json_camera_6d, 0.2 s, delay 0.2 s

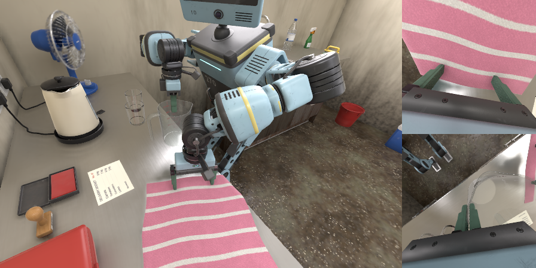R -105 -100 714, -3 82 57, 18 56 -81, 5. L -24 157 593, -5 79 61, -98 8 -18, 110. Camera 1413, 5 -79 -61
{"right": {"position": [-0.105, -0.100, 0.714], "rotation": [0.983, -0.076, 0.170, 0.183, 0.564, -0.805], "gripper": 0.005}, "left": {"position": [-0.024, 0.157, 0.593], "rotation": [0.194, 0.606, -0.772, -0.980, 0.080, -0.184], "gripper": 0.110}}

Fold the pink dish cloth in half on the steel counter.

{"right": {"position": [-0.101, -0.107, 0.722], "rotation": [0.993, 0.099, -0.062, -0.107, 0.559, -0.822], "gripper": 0.000}, "left": {"position": [-0.068, 0.122, 0.640], "rotation": [0.335, 0.584, -0.739, -0.941, 0.169, -0.293], "gripper": 0.110}}
